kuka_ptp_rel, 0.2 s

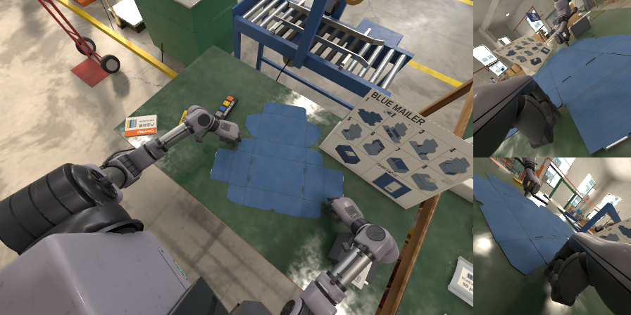R joints 16 3 86 49 -80 -66, 525 -148 832, 9 21 -97, 39 89 23, 0, tips 21 44 81, 20 45 124, 5 43 75, -11 40 66, -27 38 60. L joints -5 33 100 74 -62 -58, 438 316 832, 14 -19 -97, -57 79 -23, 0, tips 21 -44 80, 20 -45 124, 5 -43 74, -11 -40 66, -27 -38 60. Torso joints 510. Base. Camera 198 41 1598, 25 27 -93, 73 -68 0

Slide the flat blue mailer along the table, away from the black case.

R: PTP_REL {A1 -0.07, A2 -0.05, A3 0.03, A4 -0.04, A5 0.03, A6 -0.02}
R: SET_index({index_x -0.3, index_y 1.1, index_z 0.3})
L: SET_index({index_x -0.4, index_y -1.1, index_z 0.2})
